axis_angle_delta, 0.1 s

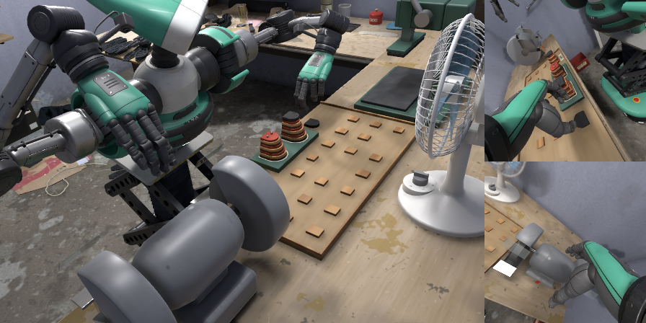R 420 -347 290, -1 0 -100, 100 0 -1, 96, tips 15 -12 123, 21 106 124, 4 106 125, -13 107 122, -28 104 102. L 367 247 91, -1 -2 -100, 0 100 -2, 46, tips 15 -16 124, 24 -77 125, 6 -77 125, -10 -40 66, -21 -39 60. Base. Camera 919 -663 637, -56 61 -57, 78 62 -11

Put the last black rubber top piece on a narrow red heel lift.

right position: 0.1 -0.1 -0.1
left position: 0.0 1.0 -3.1; rotation: 0.95 0.15 -0.26 0.3; gripper: 4.7; thumb: 0.0 0.0 0.0; index: 0.0 0.0 0.0; middle: 0.0 0.0 0.0; little: 0.0 0.0 0.0
